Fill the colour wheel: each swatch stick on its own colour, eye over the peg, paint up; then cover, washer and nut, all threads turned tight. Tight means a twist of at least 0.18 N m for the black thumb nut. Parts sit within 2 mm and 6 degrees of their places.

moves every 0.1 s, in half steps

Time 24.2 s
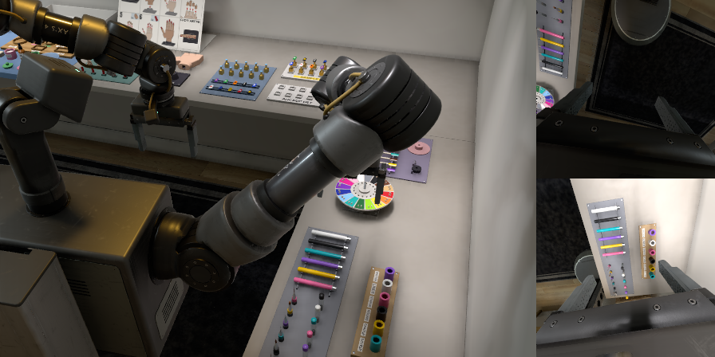C540 R540691460500600500598500478110e541598400 L442675485500600500402500521110e378586468

R500502500 L500502500
B500500506
B500500520
R500502503 B500500533
R497502505 B500500535
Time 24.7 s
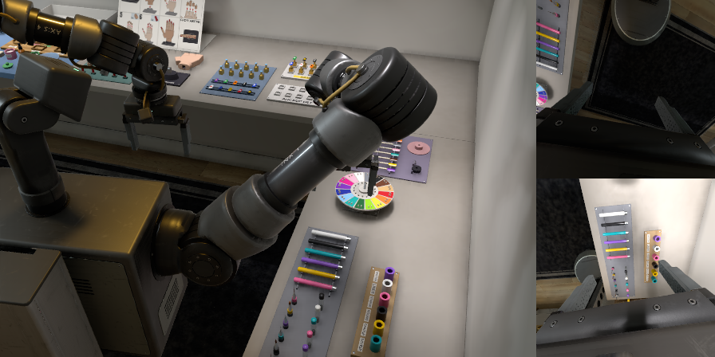C540 R536691468500600500599500484110e541598407 L436675486500600500401500515110e374586466

L495504504 B500500523
B502500508
R503502495 L505502496 B507500500
B515500498
B523500499
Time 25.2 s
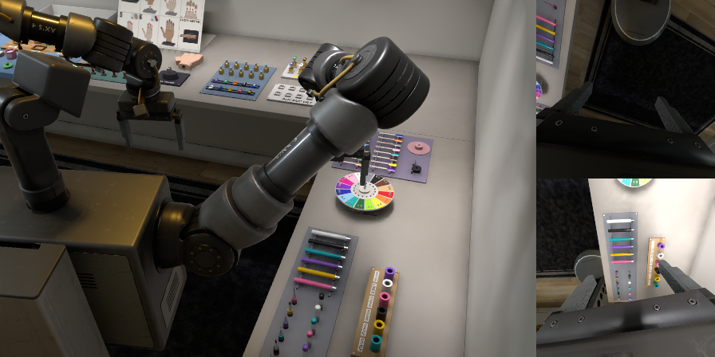C540 R534690475500600501599500487110e540598416 L434675490500600500401500513110e372586468

B531500499
L496504508 B538500500
R500504503 B544500500
B551500500
B555500499
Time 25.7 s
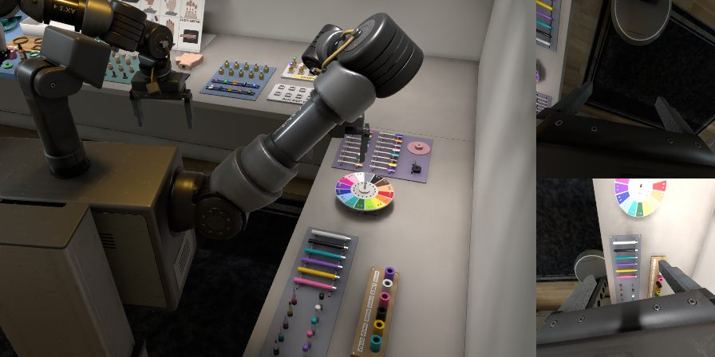C540 R537691498500600500599500487110e543598436 L437675514500600500401500513110e374586489

B560500499
B565500499
B568500499
B571500499
B572500500
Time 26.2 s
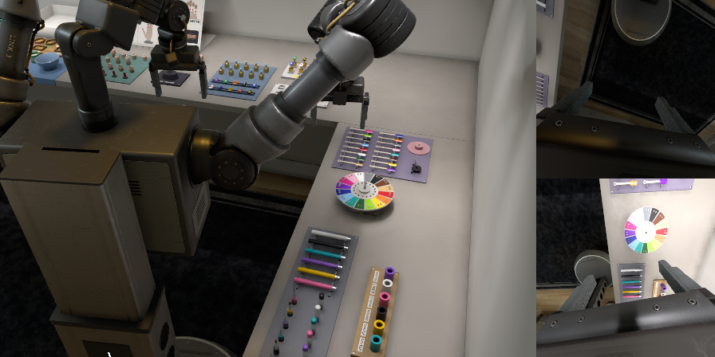C540 R541691533500600500599500487110e548598470 L442675549500600500401500513110e379586523

B575500500
B574500500
B573500499
B571500499
B570500499
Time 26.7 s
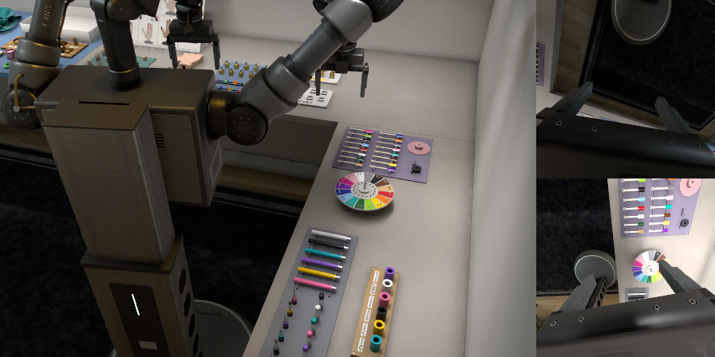C540 R547691571500600500599500486110e553598508 L447675588500600500401500513110e384586562

B566500499
B562500500
B558500500
B553500500
B547500499
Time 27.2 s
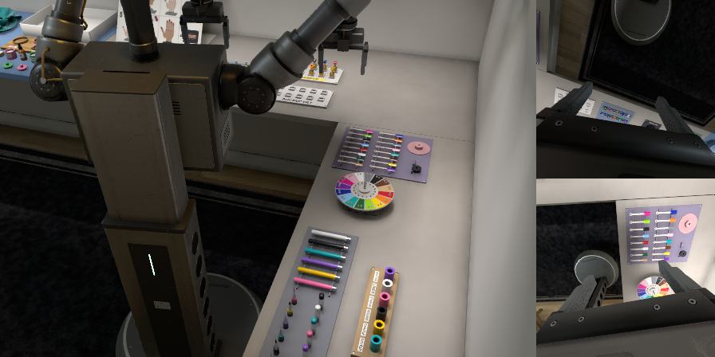C540 R551691602500600500599500486110e557598540 L451676619500600500401500513110e389586594

B540500499
B534500500
B527500500
B519500500
B511500500
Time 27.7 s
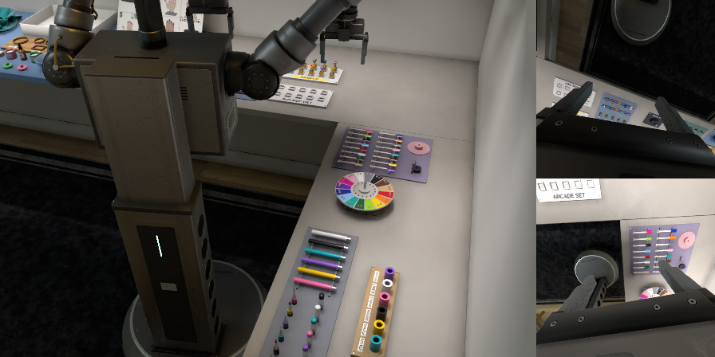C540 R553691617500600500599500486110e559598557 L453676634500600500401500513110e391586610

B504500499
B501500496
B499500490
B500500484
B500500477
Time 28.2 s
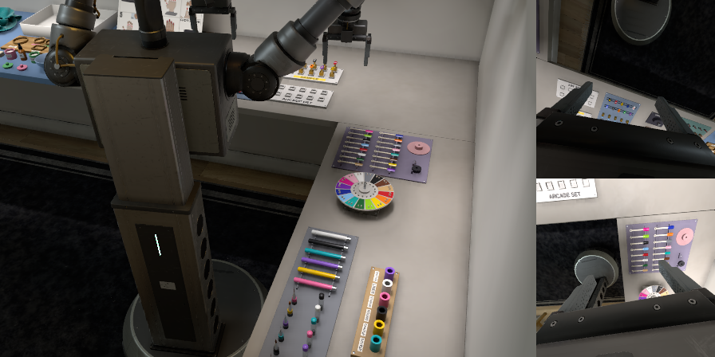C540 R555691612500600500599500483110e560598554 L456675632500600500401500517110e393586612

R502502499 L503502500 B500500471
B500500465
B500500460
B500500453
B500500448
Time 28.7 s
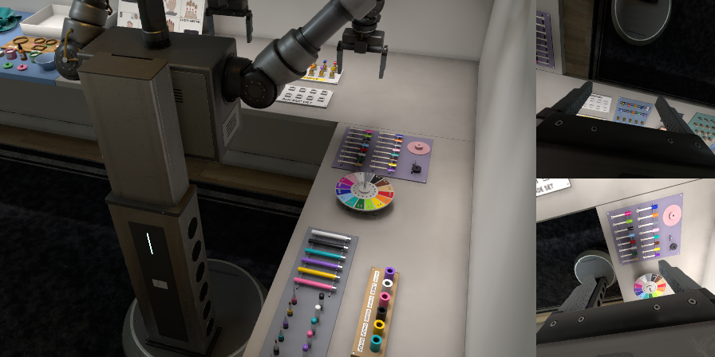C540 R564691593500600500595500469110e560598536 L470675627500600500405500531110e403586616

R502502499 B500500444
B500500439
B500500434
R499502498 L500502497 B500500430
B500500427
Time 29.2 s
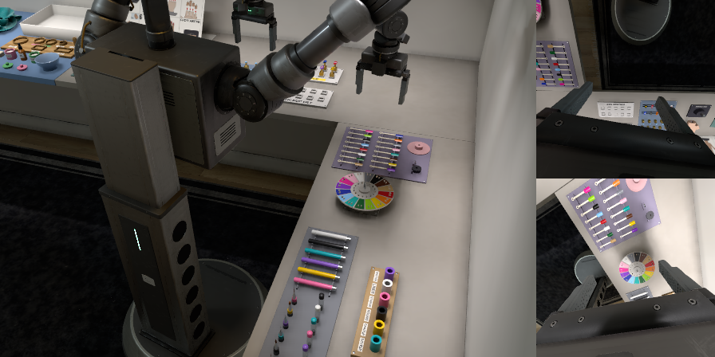C540 R573691558500600500585500447110e556598505 L489675614500600500415500552110e421586619

B500500423
R499502498 B500500420
B500500418
B500500415
B500500414
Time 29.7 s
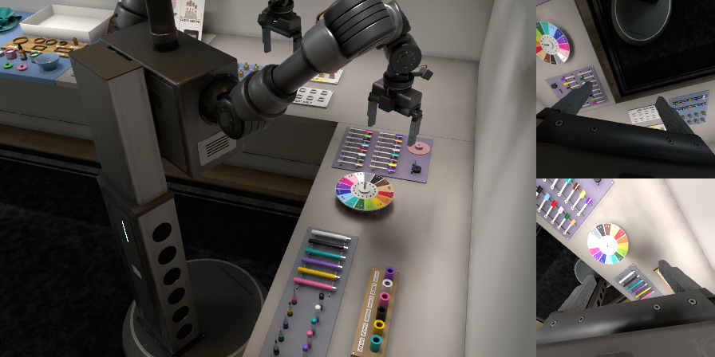C540 R572691514500600500565500424110e539598468 L508675592500600500434500575110e444586617

B500500414
B500500412
B500500411
B500500412
B500500412
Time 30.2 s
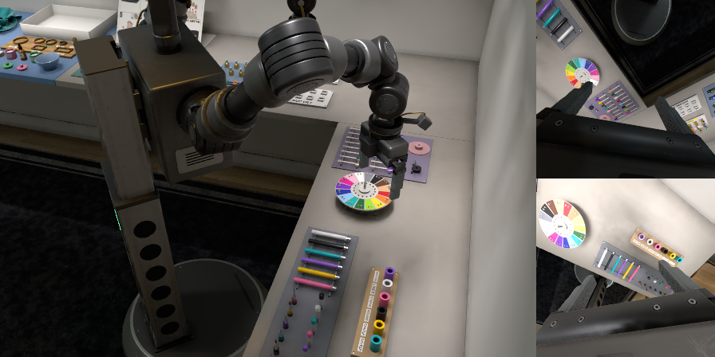C540 R555691469500600500538500407110e511598436 L520675563500600500462500592110e468586608

B500500414
B500500415
B500500418
B500500422
B500500423
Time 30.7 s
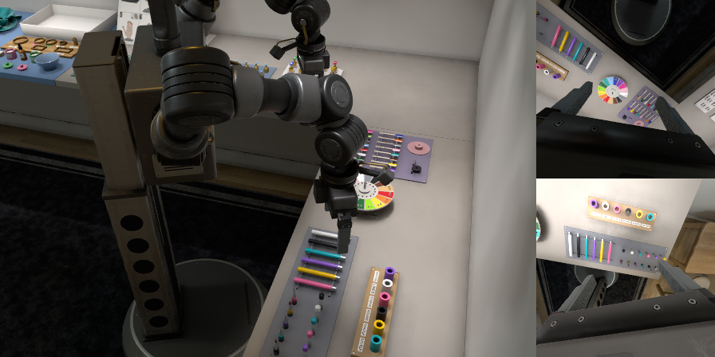C540 R528691433500600500508500400110e475598415 L523675534500600500491500600110e486586592

B500500428
B500500431
B500500435
R501502502 B500500439
B500500445
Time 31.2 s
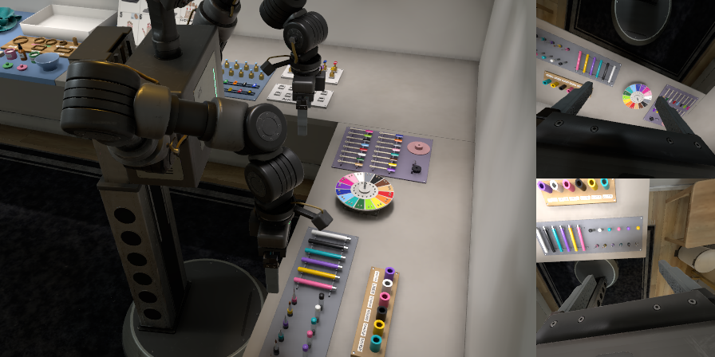C540 R499691412500600500484500401110e442598407 L518675511500600500516500599110e497586575

B500500450
B500500455
B500500460
R501500502 L501502502 B500500466
B500500472
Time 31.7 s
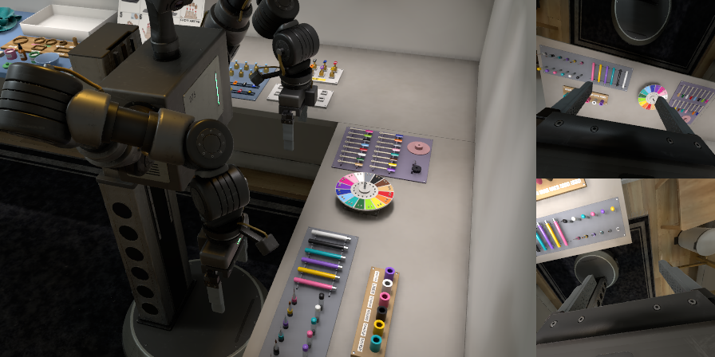C540 R479691402500600500469500405110e421598406 L513675497500600500530500595110e502586563

B500500478
R501502502 B500500485
R503502503 L501502504 B500500491
hold
hold
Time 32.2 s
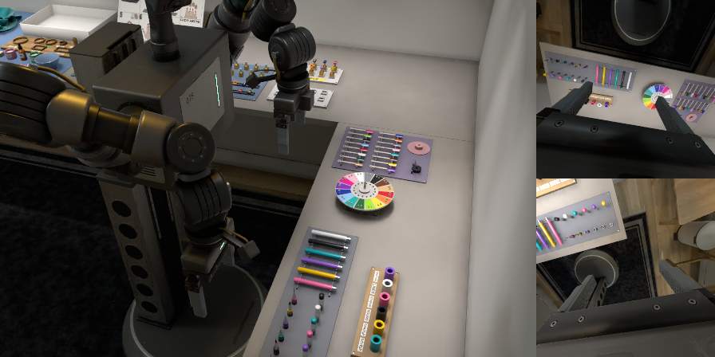C540 R474691401500600500465500406110e414598407 L511675494500600500534500594110e503586560

hold
L500502500
hold
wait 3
L507500499498494501500
L523498500494482502500
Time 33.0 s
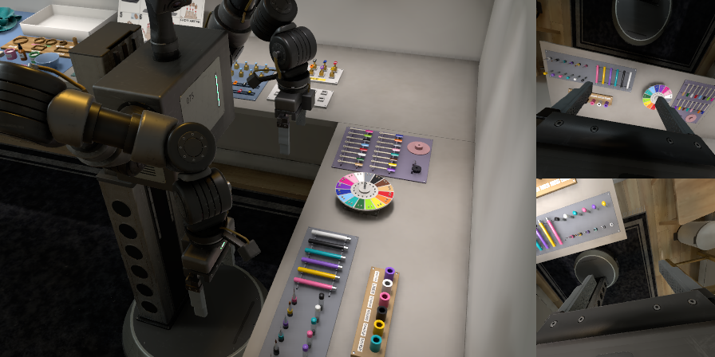C540 R474691401500600500466500406110e414598407 L512675494500600499532501595110e503586560

L544494500488466504500
L568494504484450505500
L593496510479434509500e576524557
L617502521478416510500e593536571
L643514537477400516500e605550585
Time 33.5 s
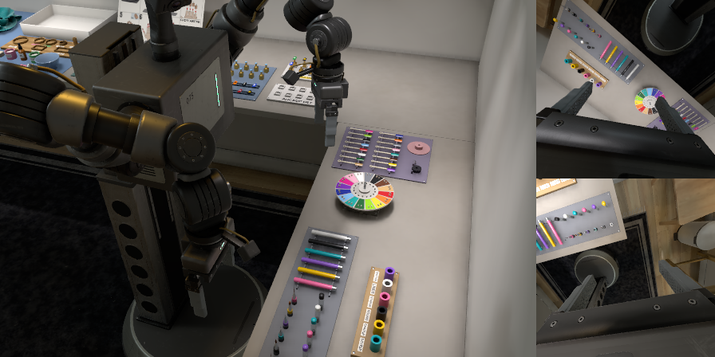C540 R474691401500600500466500406110e414598407 L532674497498599483479516597110e518591571

L660530558479388519500e605564595
L673552584482378522500e604578604
L677574611487368526500e599592613
L672600644493362529500e588604622
L658622671498362530500e572612624
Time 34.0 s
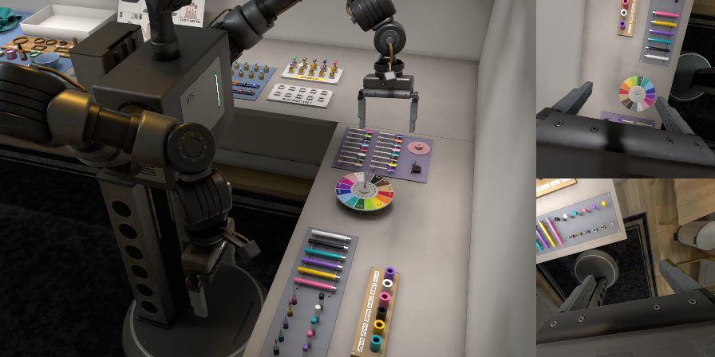C540 R474691401500600500466500406110e414598407 L573690522503596472404510525110e543611596

L634640695503364529500e553614627
L606650710509366527500e537614622
L573652718514374524500e519608616
L541644713519386523500e504598607
L516630701521398519500e494586595
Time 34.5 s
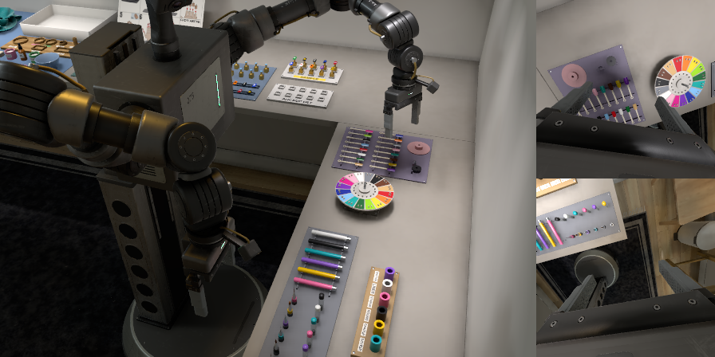C540 R474691401500600500466500406110e414598407 L593725573505599486430493429110e551638625

L495612679520414515500
L484588646519432511500
L482564612516450507500
L485540571512468506500
L492520532505484503500
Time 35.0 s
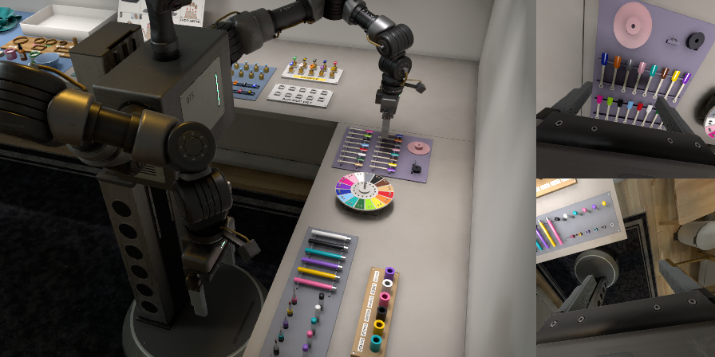C540 R474691401500600500466500406110e414598407 L589742602500600500470500404110e548651640

L498508510
hold
L500500500
hold
L500504497500500500460
L502516496500502500460
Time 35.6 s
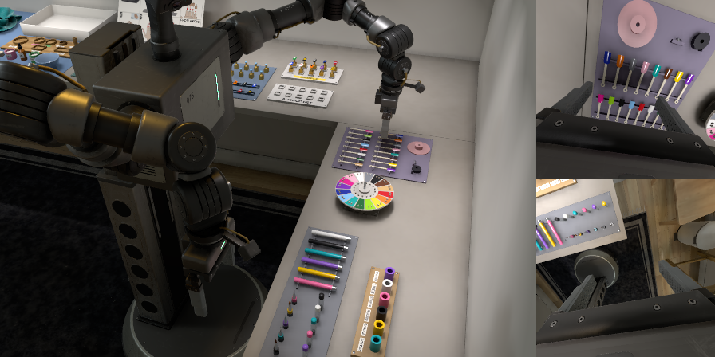C540 R474691401500600500466500406110e414598407 L589742602500600500471500404109e547651640

L505532493500502500460
L507548492500504500460
L508554491500504500460
L505548493500502500460
L502536496500500500460
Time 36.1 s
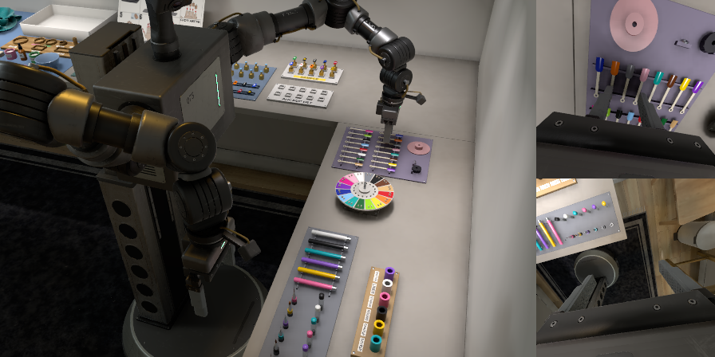C540 R474691401500600500466500406110e414598407 L591752600499600500469500405037e550657637

L500520500499500498473
hold
hold
hold
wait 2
L500504500
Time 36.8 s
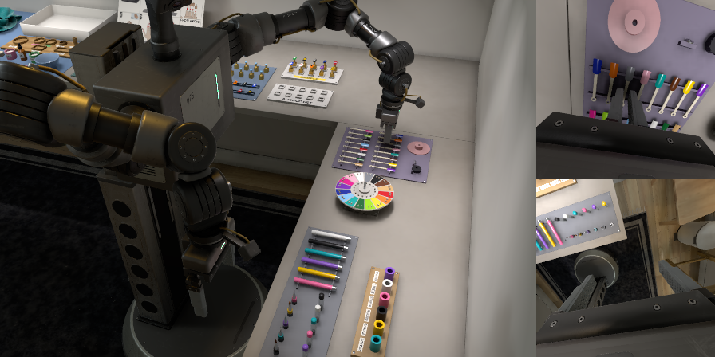C540 R474691401500600500466500406110e414598407 L591754600500600499469499405010e550658637

hold
hold
hold
L499508498
L497512500
L498516501
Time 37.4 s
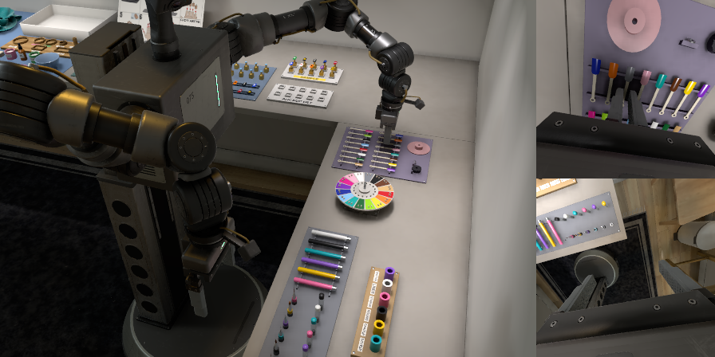C540 R474691401500600500466500406110e414598407 L590755600500600500469500405010e550659637

L500516500
L500512500
hold
hold
L500502500501500502496
hold
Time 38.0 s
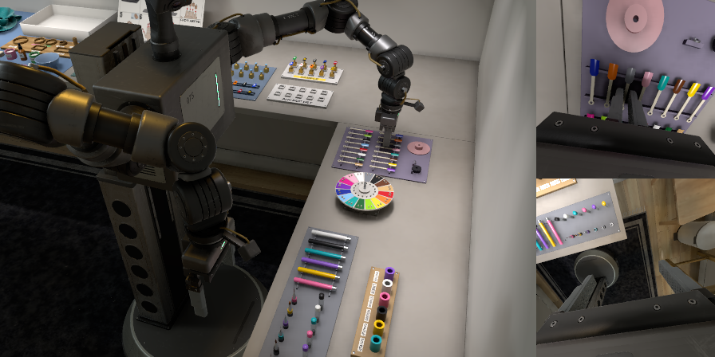C540 R474691401500600500466500406110e414598407 L590757600500600500469500405010e550660636

hold
L500502500502500499497
hold
hold
L500498500
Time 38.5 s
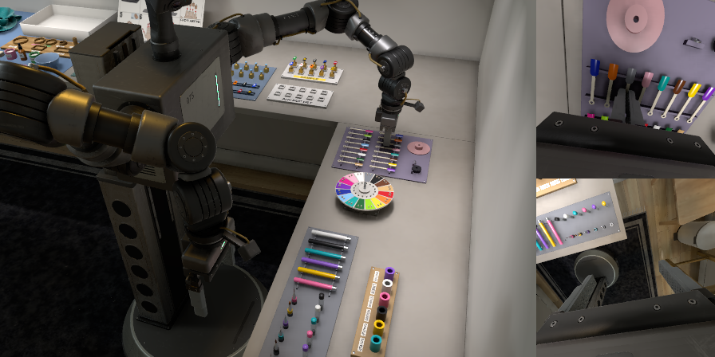C540 R474691401500600500466500406110e414598407 L591757600500600501469501405004e551660636

L499474498
L496448495498496501500
L491434482499484498500
L481438461500466500500
L469450430500440500500
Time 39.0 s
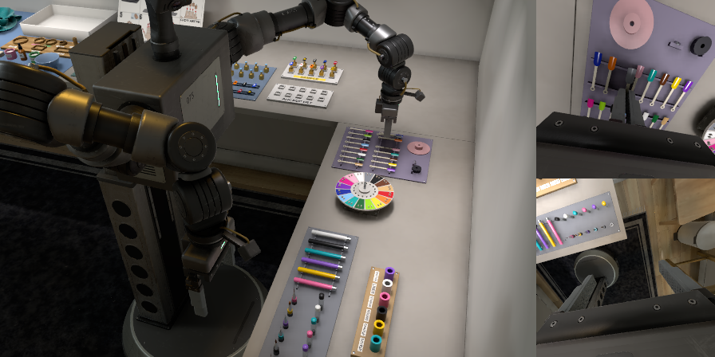C540 R474691401500600500466500406110e414598407 L589746597501600500479500402004e549654637

L458464400498418501500e517468451
L447480381500402500500e523474433
L443494372501392502500e527486419
L441508370498388501500e527494406
L443518372498390501500e525500400
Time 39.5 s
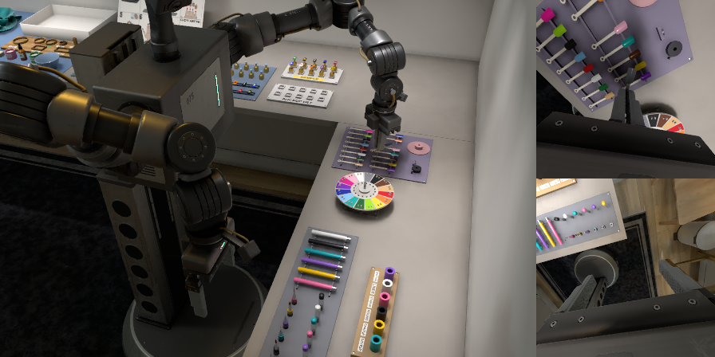C540 R474691401500600500466500406110e414598407 L577741569500600500555500417004e555651621

L447524383498398501500e521512401
L453526397498410501500e515514411
L467522427500436500500e508502434
L478518456500460500500e503496456
L491510482
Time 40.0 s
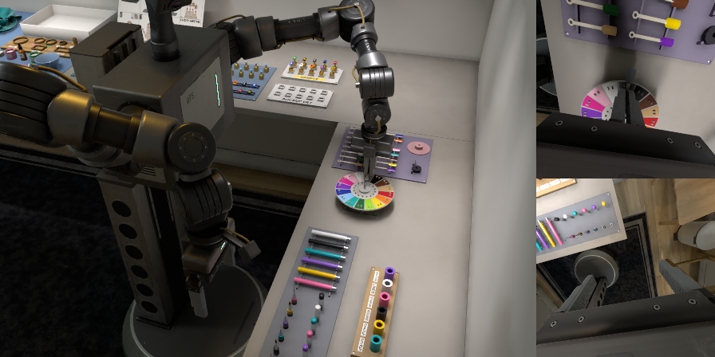C540 R474691400500600500466500406110e414598407 L567746547500600501594500466004e559653602

L498504494
hold
hold
hold
L501506502
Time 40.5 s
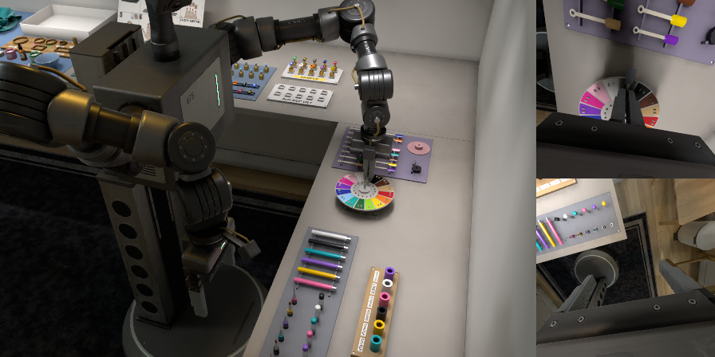C540 R474691401500600500466500406110e414598407 L567746547500600500595500468004e559653601

L500510503
L500514503
L500514500
L500512500
hold
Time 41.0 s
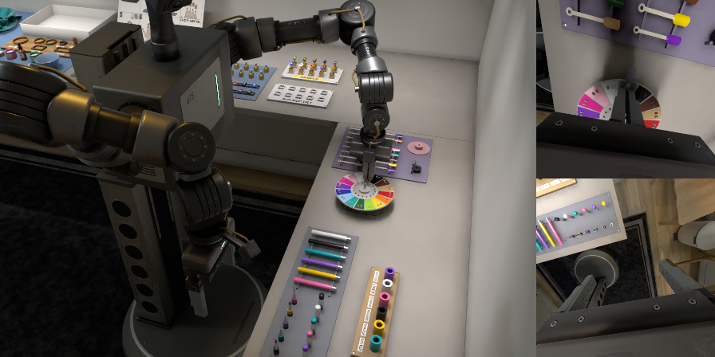C540 R474691401500600500466500406110e414598407 L567749547500600500595500468004e559654601

hold
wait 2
L500502500500498500510
L500502500500498500506
hold
hold
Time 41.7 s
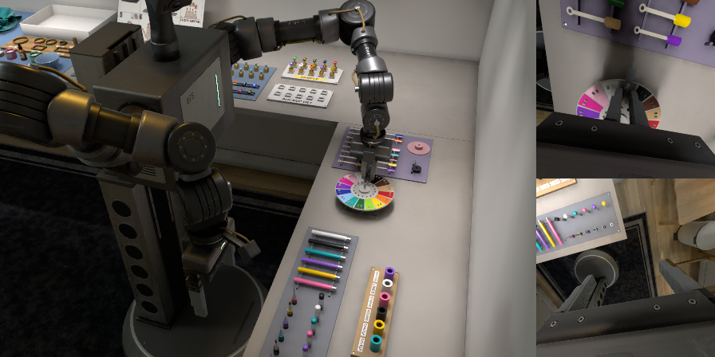C540 R474691401500600500466500406110e414598407 L567749547500600500595500469010e559654601

hold
hold
L500496500
L501482502
L504472505500492500500
L506470511500478500500
